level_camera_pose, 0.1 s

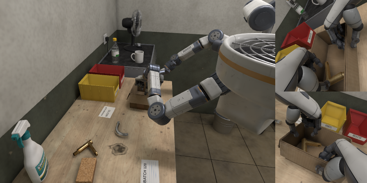R 132 593 1001, -9 92 -37, -99 -3 17, 7, tips 15 37 123, 20 59 125, 4 59 125, -13 58 122, -28 57 110. L 49 574 933, -7 100 0, 36 3 -93, 24, tips 15 -19 124, 15 -73 126, 7 -43 74, -10 -40 66, -21 -39 59. Camera 1587, 1 53 85, 100 -2 0
R533648500491592463401497517007t500500500i500500500m500500500r500500500l500500500 L512643483493600500536503407024t500500500i500500500m500500500r500500500l500500500

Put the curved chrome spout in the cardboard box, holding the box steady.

R533648500491592463401497517000t498514494i500491497m500497499r500498499l500499500 L511633482492600500534502406024t500502500i500497500
